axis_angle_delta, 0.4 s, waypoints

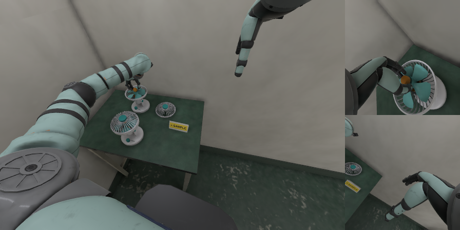R 406 -3 467, 0 0 -100, 100 0 0, 81, tips 13 -10 103, 18 89 104, 3 90 105. L 562 468 152, 0 0 -100, 9 -100 0, 29, tips 13 -18 104, 18 -60 105, 3 -60 105. Base. Camera 120 31 593, 58 26 -77, 37 -93 -4

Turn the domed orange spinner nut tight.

right position: -0.1 0.1 0.0
left position: -0.2 0.0 0.1; rotation: 0.98 0.10 0.16 0.3; thumb: 0.1 0.0 0.0; index: 0.0 0.0 0.0; middle: 0.0 0.1 0.0
